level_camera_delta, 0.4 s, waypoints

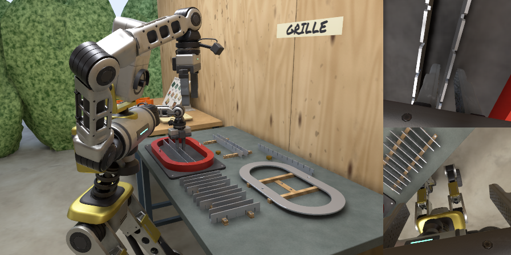R -9 145 846, 0 100 0, -20 0 -98, 110. L -77 531 1479, 0 100 0, 93 0 38, 21. Base. Camera 569, -1 27 96, 100 4 0

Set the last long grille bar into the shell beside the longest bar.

R500500500 L531460493501500498500 B500500500
